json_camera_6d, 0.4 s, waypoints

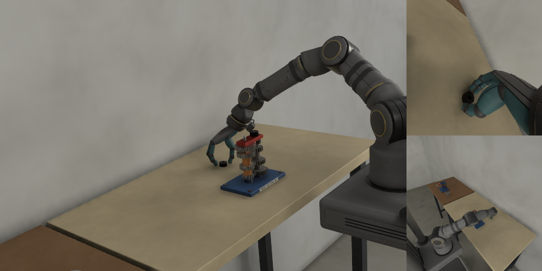R 63 81 1695, 11 94 31, -99 9 8, 32, tips 13 18 104, 20 63 105, 5 62 105. Base. Camera 624, -11 -94 -31
{"arm": {"position": [0.063, 0.081, 1.695], "rotation": [-0.046, 0.315, -0.948, -0.993, 0.093, 0.079], "gripper": 0.032, "thumb": [0.013, 0.018, 0.104], "index": [0.020, 0.063, 0.105], "middle": [0.005, 0.062, 0.105]}, "base": [0.000, 0.000, 0.000]}

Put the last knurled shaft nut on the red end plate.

{"arm": {"position": [0.062, 0.085, 1.695], "rotation": [-0.053, 0.312, -0.948, -0.993, 0.086, 0.084], "gripper": 0.034, "thumb": [0.013, 0.016, 0.104], "index": [0.020, 0.063, 0.106], "middle": [0.005, 0.063, 0.105]}, "base": [0.000, 0.000, 0.000]}
